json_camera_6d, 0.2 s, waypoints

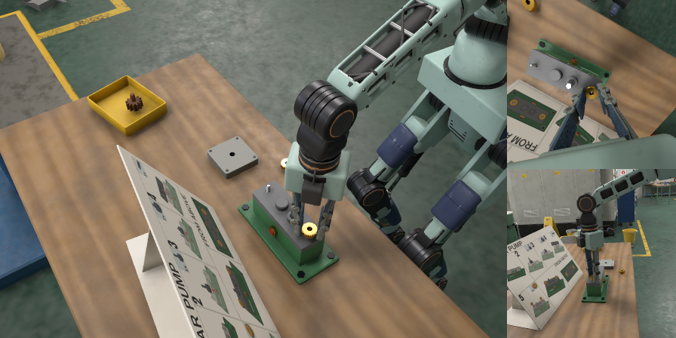R 104 104 888, 1 66 75, 96 19 -19, 27. Camera 840, -1 -67 -75
{"arm": {"position": [0.104, 0.104, 0.888], "rotation": [0.269, -0.723, 0.636, 0.963, 0.194, -0.187], "gripper": 0.027}}

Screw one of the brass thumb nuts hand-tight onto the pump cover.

{"arm": {"position": [0.104, 0.104, 0.888], "rotation": [0.269, -0.723, 0.636, 0.963, 0.195, -0.187], "gripper": 0.001}}
